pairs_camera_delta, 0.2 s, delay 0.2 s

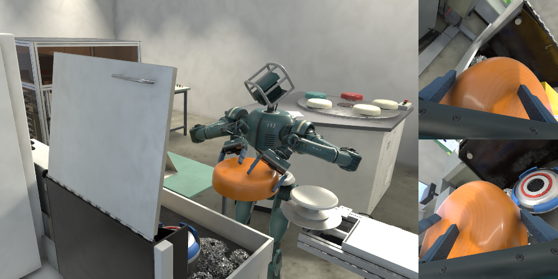R 91 105 1414, -30 77 -56, -73 19 66, 110. L 210 163 1269, -62 74 -27, -78 -57 24, 110. Base. Camera 1747, 3 -95 -32

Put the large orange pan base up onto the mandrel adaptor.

R: position x=+11 y=-2 z=-5 rotation rx=-1.7 ry=-1.7 rz=-1.6 | L: position x=-8 y=-8 z=+9 rotation rx=+1.0 ry=+0.7 rz=+2.0 | base forward=+3 left=+0 turn_left=-0.5
